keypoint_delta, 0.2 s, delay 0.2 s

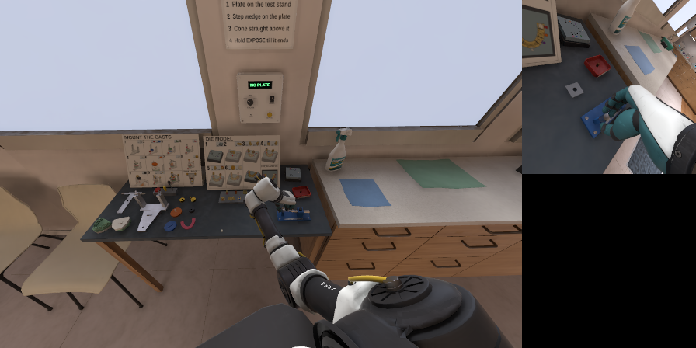R 104 662 516, 0 100 -1, 87 0 49, 18, tips 15 30 125, 24 63 126, 6 63 126, -10 39 63, -22 40 56. Base. Head -26 41. Camera 729, 0 65 76, 100 0 0

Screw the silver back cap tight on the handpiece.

R501500499525500479476500525t500500500i500500500m500500500r500500503l501499503 B500500500 E500500
